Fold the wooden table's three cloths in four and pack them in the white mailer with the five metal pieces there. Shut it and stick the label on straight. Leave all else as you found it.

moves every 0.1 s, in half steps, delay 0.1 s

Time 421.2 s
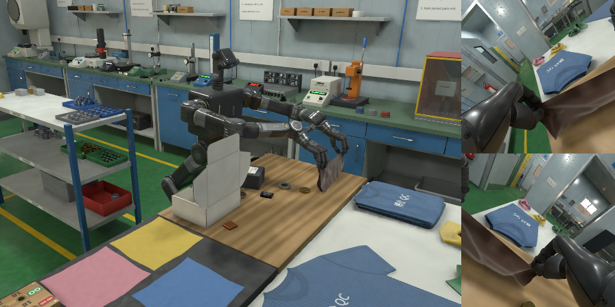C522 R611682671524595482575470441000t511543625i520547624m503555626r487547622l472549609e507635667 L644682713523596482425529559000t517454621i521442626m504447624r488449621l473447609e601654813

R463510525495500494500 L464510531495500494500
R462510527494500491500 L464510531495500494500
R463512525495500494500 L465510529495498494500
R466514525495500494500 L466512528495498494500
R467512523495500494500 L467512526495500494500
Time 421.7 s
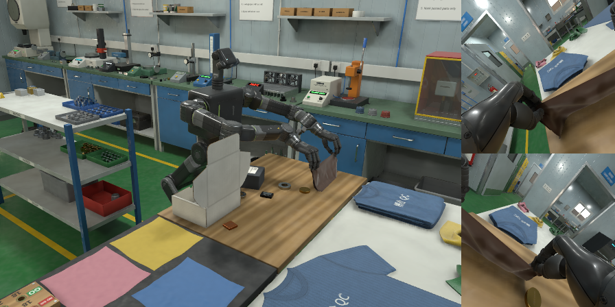C522 R604685677529593477573463443000t511543625i520547624m503555626r487547622l472549609e503637664 L637684719529593477427537557000t517454621i521442626m504447624r488449621l473447609e599657822

R467516523495500494500 L469514527496500492500
R467514523496500495500e492508494 L467516526496500492500
R468516524496500495500 L469516527496498495500
R470514523495500494500 L469516527496500495500
R468518522495500494500 L470516525495500494500
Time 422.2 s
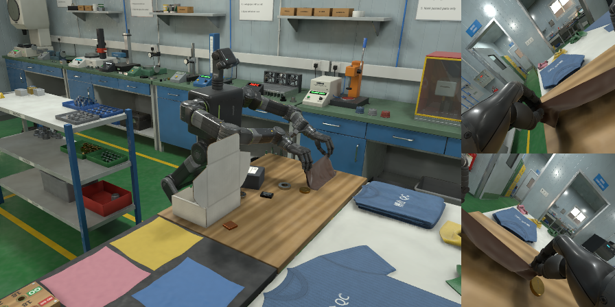C522 R597688683534590474571457444000t511543625i520547624m503555626r487547622l472549609e500640662 L630688725534590473429543555000t517454621i521442626m504447624r488449621l473447609e597660830

R468518522495500494500 L468518524495500494500
R468520522496500495500 L470520523496498495500
R471520521496500495500e499516502 L471522524496498495500e489504526
R472522519496500495500e499516502 L471522524496500495500
R472522519495500494500e500514503 L471522524495500494500
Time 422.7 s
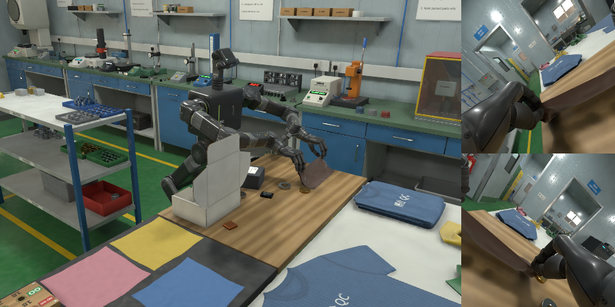C522 R591693688538587470569451446000t511543625i520547624m503555627r487547622l472549609e499645662 L623693730538588470431548554000t517454621i521442626m504447624r488449621l473447609e593662837

R471524521495500494500 L471524524496500492500
R471522521495500494500 L472524522
R471522521496500495500 L472522522496500495500
R471522521496500495500 L472520522496500495500
R471522521496500495500 L471522524496500495500
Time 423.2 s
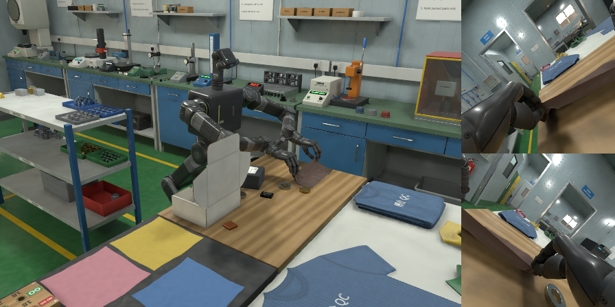C522 R585699693542584467566446448000t511543625i520547624m503555627r487547622l472549609e499649663 L618699735542584467433553552000t517454621i521442626m504447624r488449621l473447609e590664842

R471522521 L471522524496498495500
R471520521497500498500 L471520524
R476516517497500498500e503512507 L475516519498500496500
R481512513498500496500e503508507 L482512515
R489506505 L490506508
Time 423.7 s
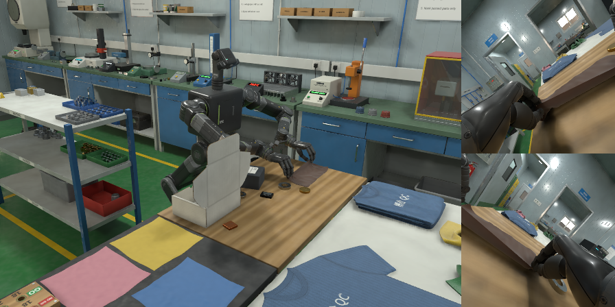C522 R579704698545582465565443450000t511543625i520547624m503555627r487547622l472549609e498655665 L612704740545582465435557551000t517454621i521442626m504447624r488449621l473447609e587667847

hold
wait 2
Rt506520492i500492496m501492496r500501500l500501501 Lt501487495i500513495m501503499r500499500l499499500
Rt505508497i501502500m501498498r500507500l499506501 Lt499499499i500505497m500497500r499493501l499493501
Rt504493499i501512501m501505498r500513500l500512501 Lt498512502i500496499m500490501r500492500l499488501
Rt504488500i500514501m500507499r500511500l500512500 Lt498517503i500494499m500488501r500488500l500490500
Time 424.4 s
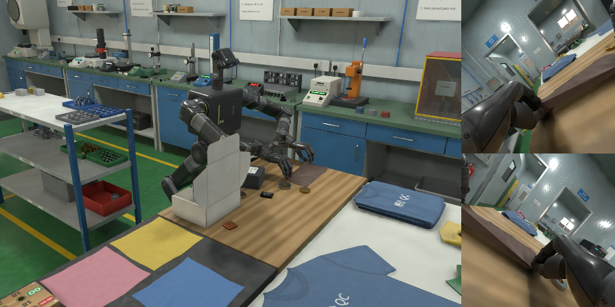C522 R578705699546582465564442450000t511543625i521547624m504555626r487549622l472551610e498655665 L611704741545582465436557551000t517454621i521441626m504446624r488448622l472446609e586667848

Rt503486500i499514500m500507499r501509500 Lt498519504i500492501m500490502l501493499
Rt501491500i499507500m500504500l501505499 Lt499510502i500495501r500493500l501495499
Rt500497500m500501500r500503500 Lt500503500m500499500l500496500
hold
Rl500501500 Lt500499500
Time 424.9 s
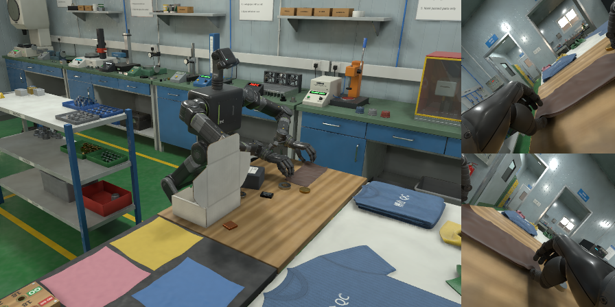C522 R578705699545582465564442450017t515531624i520563625m504563625r488562622l473564609e498655665 L611704741545582465435557551023t515472624i521434625m504434625r488435622l473432609e586667848

hold
R497498500
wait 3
R487478508504500505500t500497500i501503500m500504500r500504500l500504500 L487478508504500505500t500503500i500498500m500497500r500497500l500497500
R479460517508500513500t500491500i501509500m500509500r500509500l500510500 L479460517508500510500t500504500i500497500m500496500r500496500l500496500
R481450513510494517500t500490500i500510500m500510500r500510500l500511500 L481448516510502514500i500497500
R490458508511486520500 L492454511511504515500
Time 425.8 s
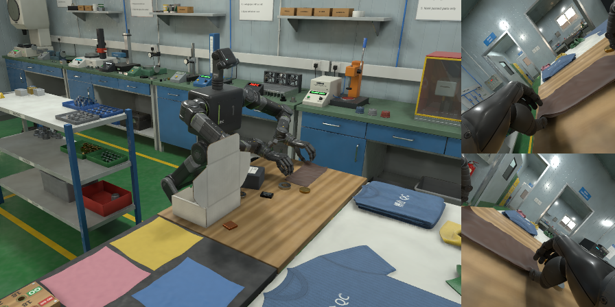C522 R576701700543584467566446448023t515528624i521566625m504566625r487566622l472568609e498654664 L609701743542584467434554552026t515474625i521433625m504432625r487432622l472430609e587664849

R502466497512480521500l500503500e483450471 L505462506514506515500
R511472495511476522500 L514468505512508514500
R516478491511474522500r500501500 L521472505512508514500
R520478492510472521500 L524474507511508512500
R521482490511472520500 L527476507511508512500
